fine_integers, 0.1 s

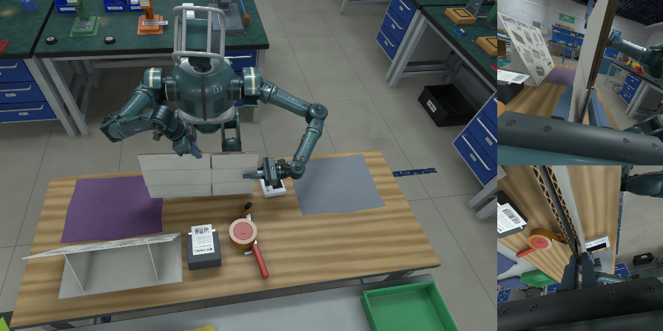R 470 -19 291, -1 48 -88, -100 0 1, 7. L 466 159 161, 0 -100 0, -100 0 1, 26. Base. Camera 1208 51 1167, -61 10 -79, 9 99 5
46959,-1889,29052,-19427,19484,5031,685,46645,15908,16054,12193,-12037,12019,2556,0,0,0

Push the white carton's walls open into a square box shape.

46950,-1901,29092,-19423,19479,5037,482,46682,14030,15555,12214,-12042,12026,2556,-7,2,0
